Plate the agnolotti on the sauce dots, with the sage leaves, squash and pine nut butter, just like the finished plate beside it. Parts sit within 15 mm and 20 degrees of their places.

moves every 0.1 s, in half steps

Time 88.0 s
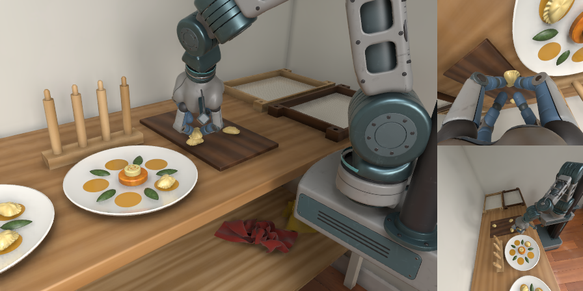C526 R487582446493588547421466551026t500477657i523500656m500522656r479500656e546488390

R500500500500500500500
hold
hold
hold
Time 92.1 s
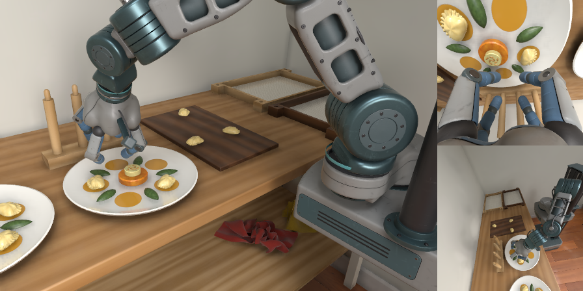C526 R446584426474587542408465515057t500462658i538500657m500538658r462500657e525496389

R576478574499474499500
R577484575499474499500
R579488577499472499500
R579490577499472499500
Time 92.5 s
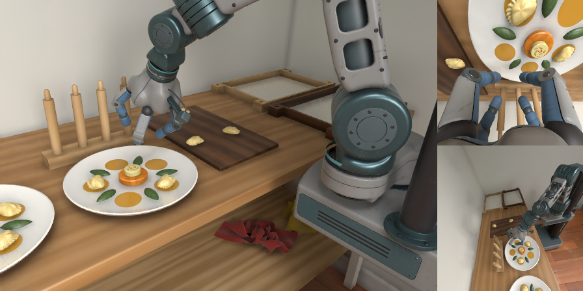C526 R462581442467587535406466497057t500462658i538500657m500538658r462500657e541488396

R579494577499472499500
R579498577497472497500
R579498577497472497500
R579500577499472499500
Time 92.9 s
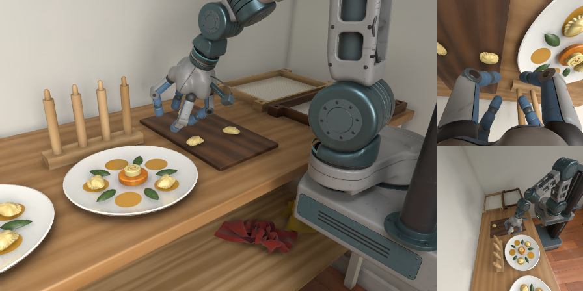C526 R478580458461588527408466478057t500462658i538500657m500538658r462500657e551485400

R579506577499472499500
R579508577500472497500
R576512574500472497500
R573516568499474499500
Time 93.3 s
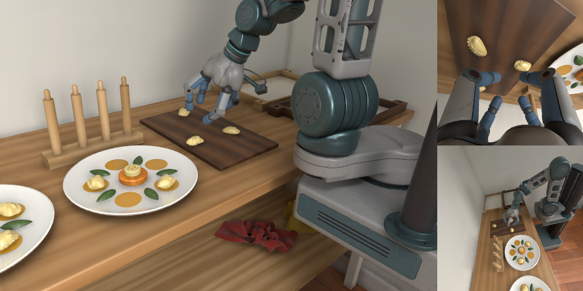C526 R495581473458589519414467460057t500462658i538500657m500538658r462500657e550485408

R563520558499478499500
R551522548499482499500
R535522533500488497500
R521522518500492497500
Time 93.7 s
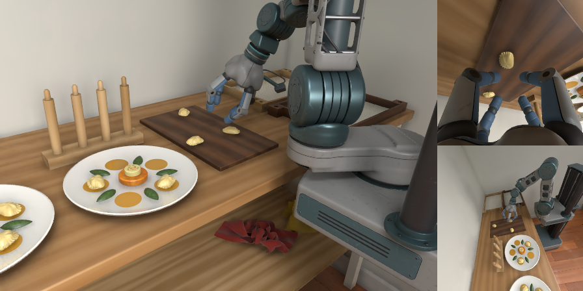C526 R506586483456589512420468449057t500462658i538500657m500538658r462500657e549485421

R508516509
R503508503500500500500
hold
hold
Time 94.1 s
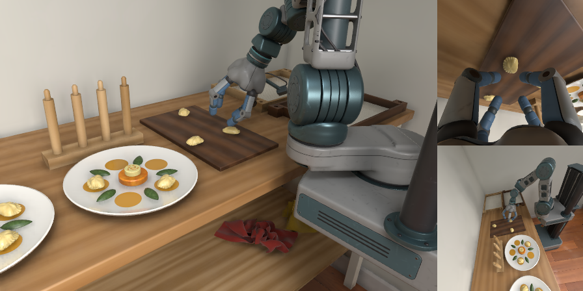C526 R507588484456589511421468448057t500462658i538500657m500538658r462500657e549485424

hold
R499516499500498500500
R499530499e501512518
R497534500
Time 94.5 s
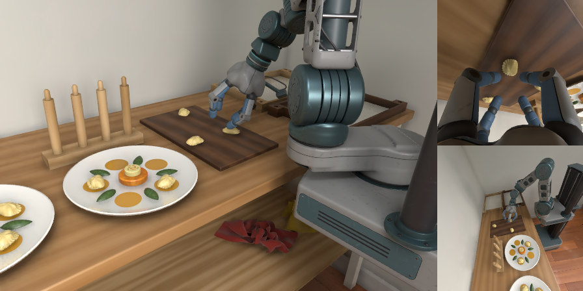C526 R507591484456589511421468447057t500462658i538500657m500538658r462500657e549486426

R500526497t500505500i495500500m500495500r505500500
R506520500
R508514500t500510500i490500500m500489500r510500500
R508508497t500506500i494500500m500494500r505500500
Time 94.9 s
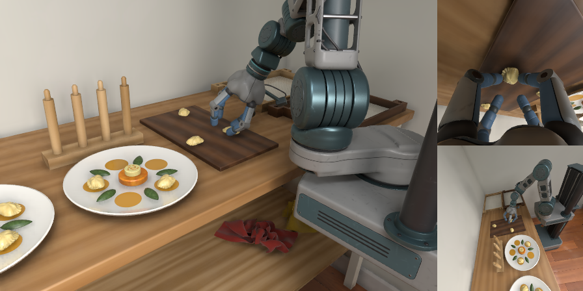C526 R507596484456589511421468447046t500467658i533500657m500533658r467500657e549487429

R508506497t500504499i495500499m500495499r505500499
Rt500504498i494500498m500495498r505500498
Rt500503499
Rm500496499r504500499
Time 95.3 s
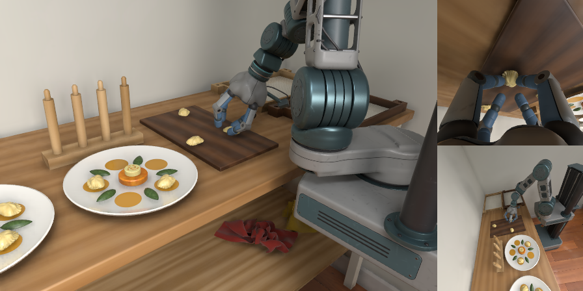C526 R508596483456589511421468447034t500473656i527500656m500526656r473500656e549487429

hold
hold
Rt500502500
hold
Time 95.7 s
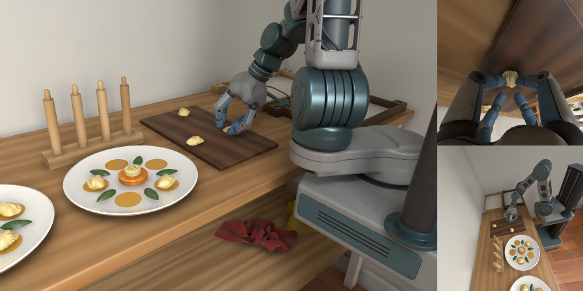C526 R508596483456589511421468447032t500473657i527500656m500524656r476500656e549487429

hold
Ri497500499m500499500r501500500
R500498500t500502499
R500494500
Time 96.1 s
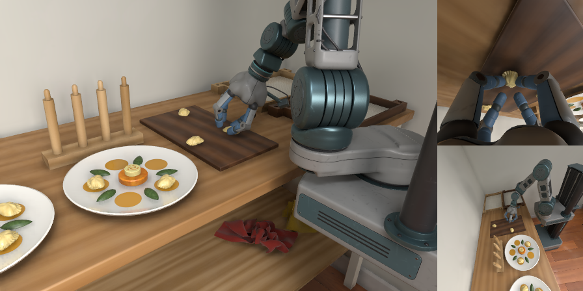C526 R508596483456589511421468447030t500474657i526500656m500524656r476500656e549487429

R500486500
R500476500
R494466494500496500500i498500500
R482458487500492500500
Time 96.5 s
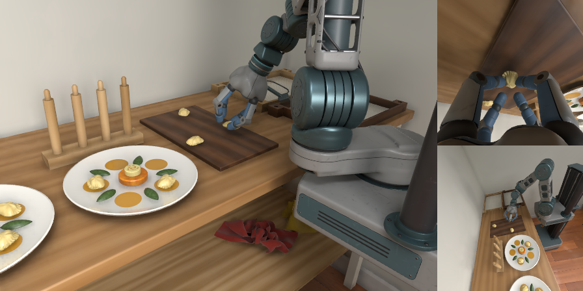C526 R508592483456589511422468446029t500475656i526500656m500523656r476500656e549486425

R461458472500484503500
R439462456500474503500
R424470446500466503500
R415478440500464503500r501500500
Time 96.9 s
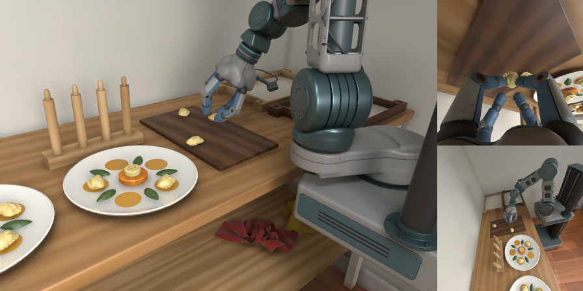C526 R497584474454589503433467434029t500475656i526500657m500523656r476500656e548485419

R414488436500462503500
R414492436500462503500
R413494437500462503500m500499500
R413498437499462504500i497500499
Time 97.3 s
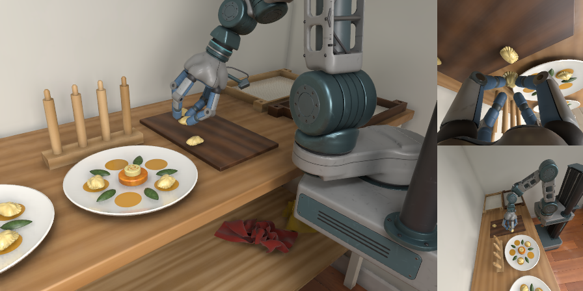C526 R478582461454588491453467418029t500475656i526500657m500523656r477500656e544486420

R413504437499462504500
R413508437499462504500
R413512435497462503500
R414518436497464503500
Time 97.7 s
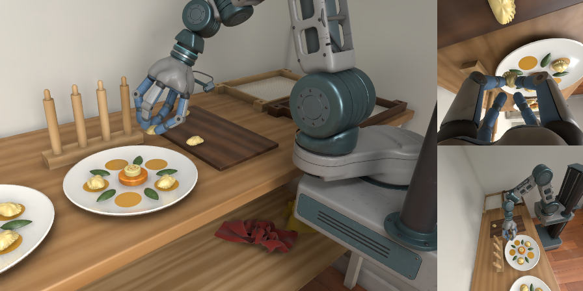C526 R460583447457587477478465409028t500475656i525500656m500522656r477500656e534490426

R420524442499466504500
R427532449500468503500
R444538460500476503500e445538515
R462542476500484503500e459534510
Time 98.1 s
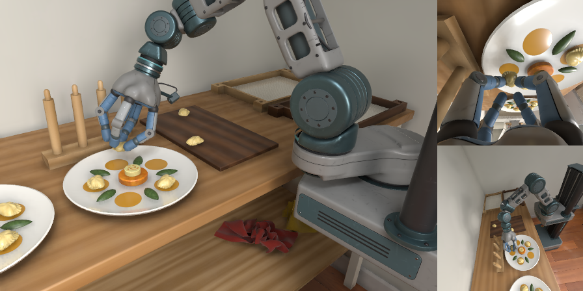C526 R445589435463587467500464407028t500475656i525500656m500522656r477500656e522497430

R482538487500492503500
R494530497
R499522501
R501514501
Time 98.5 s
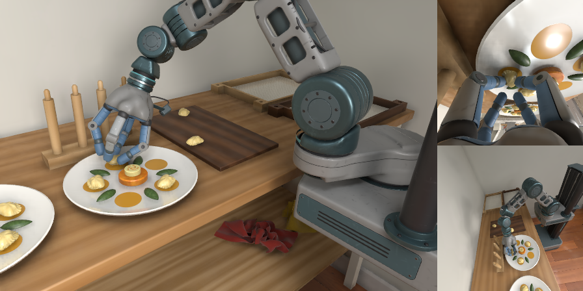C526 R442596433463586465504464407028t500475656i525500656m500522656r477500656e518500431

R500506500t500501500i499500499m500501500r499500500
R499498499t500499500i501500500m500504501r497500501
R496494496t500491501i509500501m500512502r489500502
R494492494t500490501i511500501m500513502r487500502
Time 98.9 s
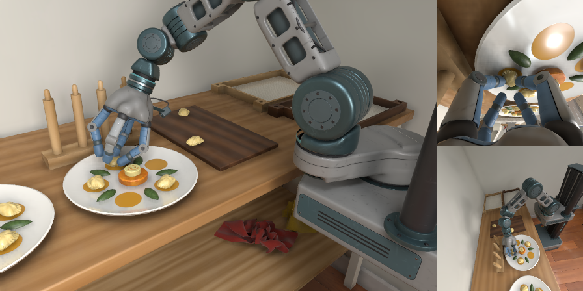C526 R442596433463586466504464407035t500472657i527500657m500526657r474500656e517500431

R496494496t500490501i510500501m500510501
hold
Rt500499500i502500500r498500500
hold
Ri499500500
R499498501
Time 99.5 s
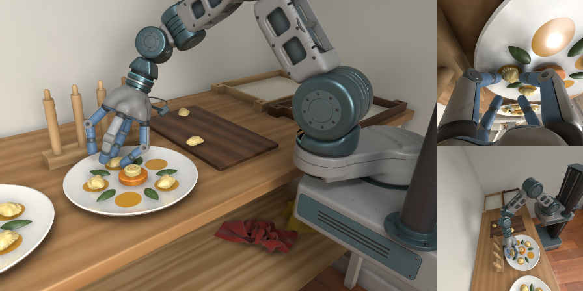C526 R441596432463586466504464407053t500464658i537500657m500536658r464500658e517500431

R500488500
R501476501t500498500i502500500m500502500r498500500
R508462506
R518452513
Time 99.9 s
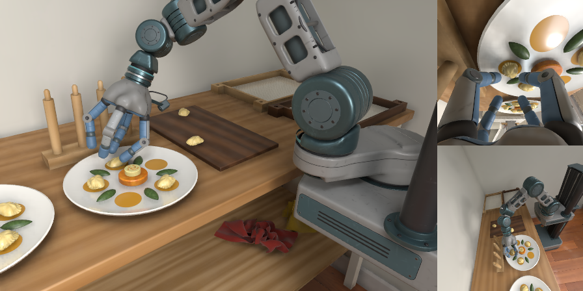C526 R442591433463586466504464407056t500462658i537500658m500537658r463500658e519498430

R539450526500498500500
R562454540
R579464551500498497500
R587474560500498497500
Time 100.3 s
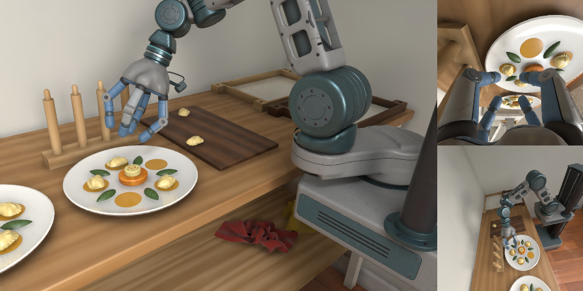C526 R453582440463586466504465406057t500462658i538500658m500538658r462500658e528493430

R592486561500496497500
R594498561500496497500
R590508560
R582516554501498499500
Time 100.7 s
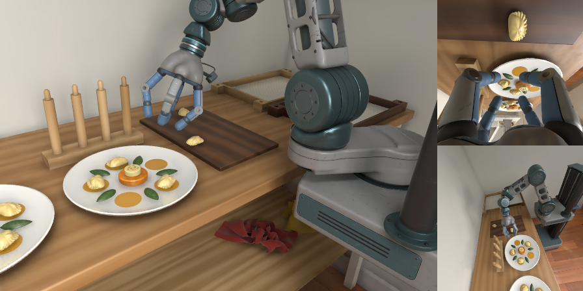C526 R472580453464587466505465406057t500462658i538500658m500538658r462500658e537490434

R566526544501498496500
R549530533e507508516
R530528519
R516524507
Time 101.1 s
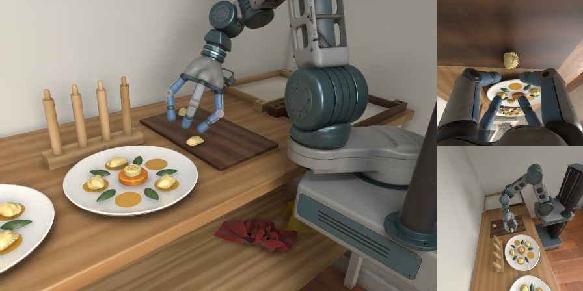C526 R483586460466588466506466406057t500462658i538500658m500538658r462500658e539491437

R506514503
hold
hold
hold
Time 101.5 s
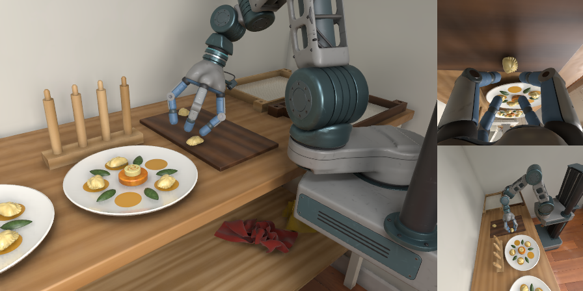C526 R484588461466588466506466406057t500462658i538500658m500538658r462500658e539491438

R501516501500492500500
R504530501500486500500
R501532501
R501526501t500506500i495500500m500494500r506500500
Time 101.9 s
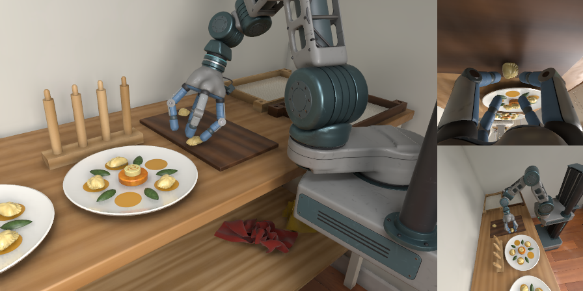C526 R484592461468588464511466407057t500462658i538500658m500538658r462500658e537493441

R504520501
R506516506t500511500i489500500m500489500r511500500
R507510507t500502499i498500499m500497499r503500499
R507506507t500504498i494500498m500494498r506500498
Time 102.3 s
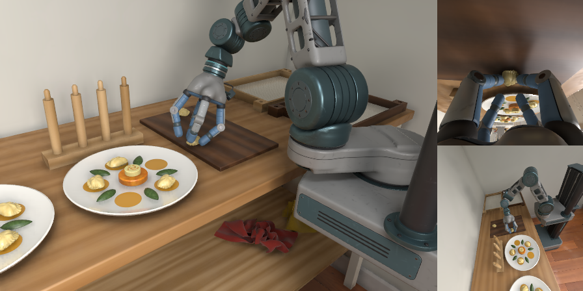C526 R485596462468588464511466407041t500470658i531500658m500530658r470500658e537494443

Rt500505500i495500500m500495500r505500500
Rt500503501i497500501m500496501r504500501
Rt500503501i497500501m500497501r503500501
Ri499500500m500499500r501500500
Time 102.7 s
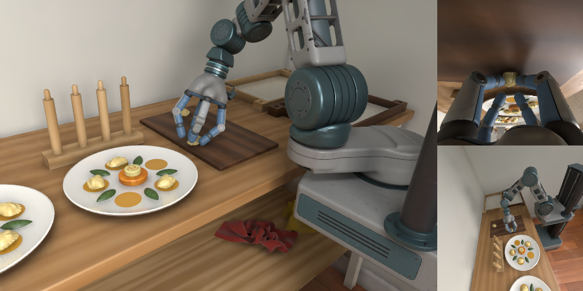C526 R486596462468588464511466407033t500473658i528500658m500526657r474500658e537494443

Rt500504498i494500498m500495498r505500498
Rt500504498
hold
hold
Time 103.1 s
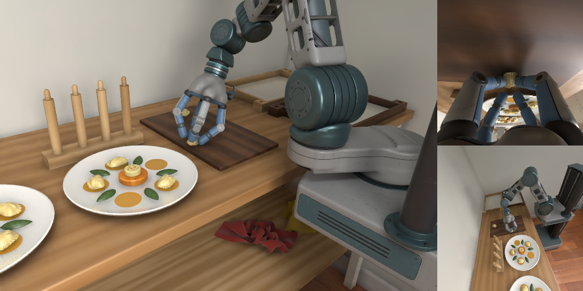C526 R486596462468588464511466407026t500476656i525500657m500521656r479500656e537494443

R500496500t500502500
R500490500
R500480500
R499472499i497500499m500499500r501500500
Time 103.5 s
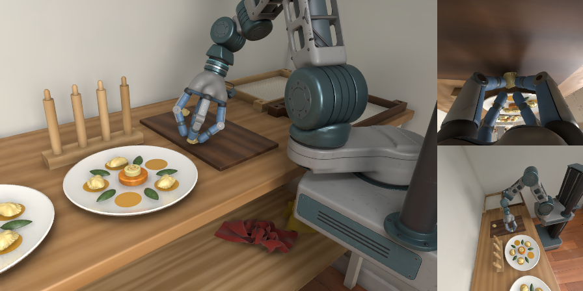C526 R486594462468588464511466407025t500477657i525500657m500521656r479500656e537493442

R494462489500504500500
R487456473500510500500
R476456448500516500500t500502499i497500499
R465464425499524501500
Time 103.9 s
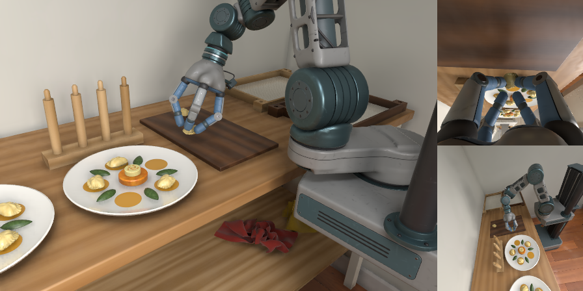C526 R484587458467588466507466406024t500477657i524500657m500520656r480500656e540489434

R458474412499530501500
R455482406499532501500
R452490404499532501500
R452496404499532501500
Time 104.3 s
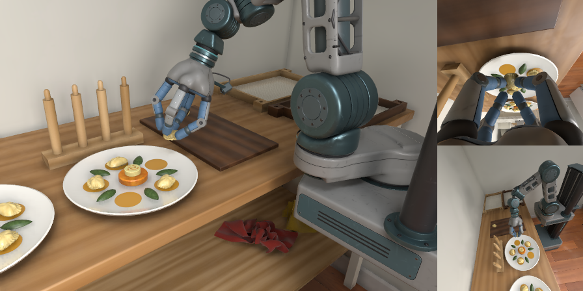C526 R473582438459587474484465408023t500477656i524500657m500520656r480500656e543486416

R454502402500532503500
R454506402501532501500
R454512402501532501500
R455520406500532500500
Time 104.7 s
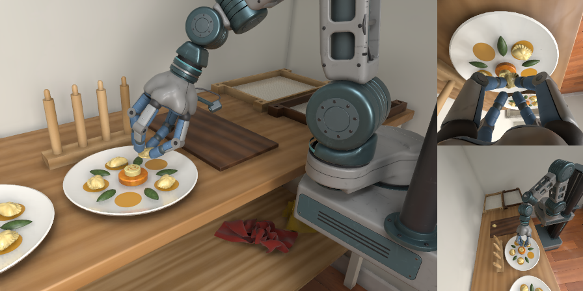C526 R463583417453587485463465414023t500477656i524500657m500520656r480500656e546486402

R461530415499528501500
R466538429500524503500
R478542452501516501500e475514472
R487542473500510500500
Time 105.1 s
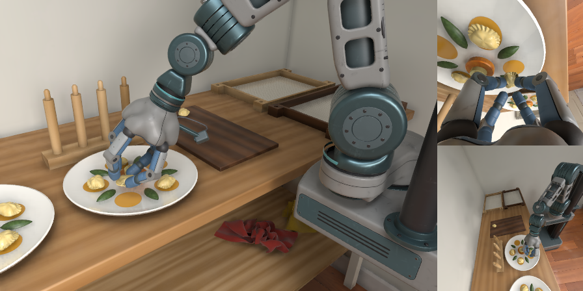C526 R456590403451587493450465421023t500477656i524500657m500520656r480500656e542488395

R496536490
R500528500
R501518501
R500508500
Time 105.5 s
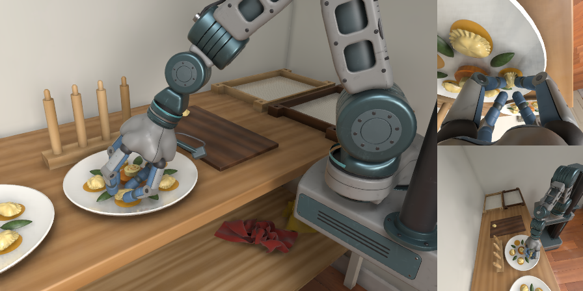C526 R456596401451587493448464422023t500477656i524500657m500520656r480500656e538490395

R497502500t500499500i499500499m500502500r498500500
R494498500t500495500i504500500m500507501r493500501
R493494499t500488501i511500501m500515502r485500502
R493492499t500488501i512500501m500514502r486500502
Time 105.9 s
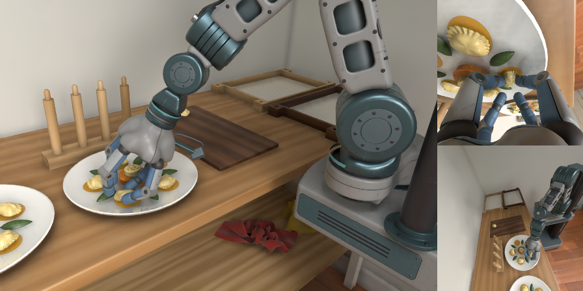C526 R455596401451587493448464422035t500471657i529500657m500526657r474500657e538490395

R494494500t500490501i510500501m500510501r490500501
Rt500496500i505500500
Rt500500499i501500500
Rt500501500i499500500
Rt500501500
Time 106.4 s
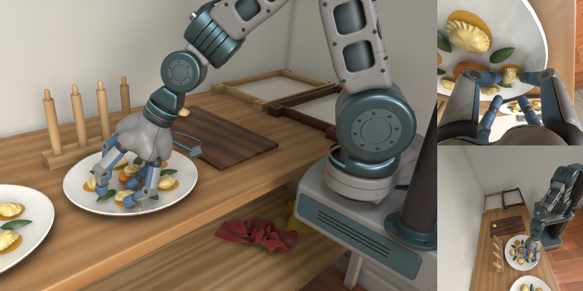C526 R454596401451587493448464422053t500463657i537500658m500536658r464500658e537490395

R500494500
R501482501
R503470508500504500500t500498500i502500500m500502500r498500500
R507462521500510500500
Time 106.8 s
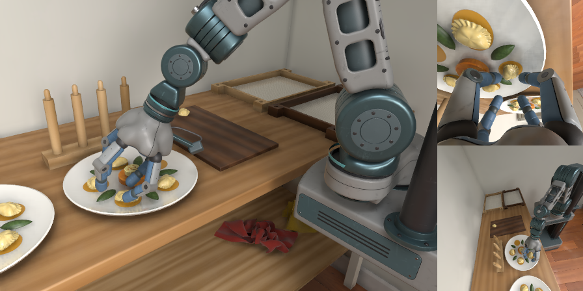C526 R454593401451587494448464422053t500464657i536500658m500536658r464500658e540489395

R513460541500518500500
R520464562500526500500
R525470579500534500500
R525476588500538500500
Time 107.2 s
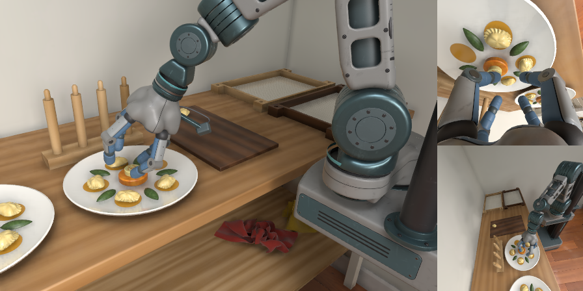C526 R458585414450587503435464433057t500462658i538500658m500538658r462500658e546486395

R524482592500540500500
R524484592500540500500
R525488593501540499500
R524490595501540499500
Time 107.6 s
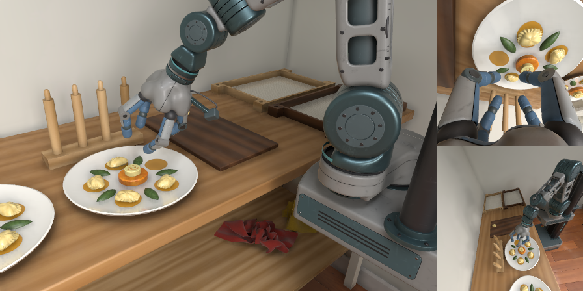C526 R463581433453587517418464455057t500462658i538500658m500538658r462500658e549486397

R519492593500538500500
R519494593501538501500
R519494593503540500500
R518496592501540499500
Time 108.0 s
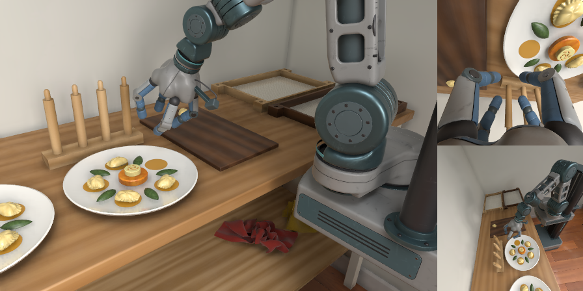C526 R468580454459586530409464480057t500462658i538500658m500538658r462500658e546486401

R518498592500540500500
R517500593500540500500
R515500592500540500500
R512502592501540501500e464518535
